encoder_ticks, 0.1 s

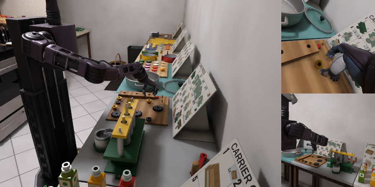R joints 72 -3 -94 73 49 -53 43, 503 207 896, 0 0 -100, 71 70 0, 45, tips 12 11 104, 20 68 105, 6 69 105, -8 34 56, -18 33 50. Torso joints 705. Base. Camera 863 -798 1408, -35 83 -43, 92 39 2
2866,2009,979,2874,2607,1449,2536,45,12,11,104,20,68,105,6,69,105,-8,34,56,-18,33,50,705,0,0,2048

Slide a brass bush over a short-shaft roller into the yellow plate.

2842,1992,980,2835,2592,1466,2516,46,13,10,104,20,68,105,6,68,105,-8,34,56,-18,33,50,705,0,0,2048
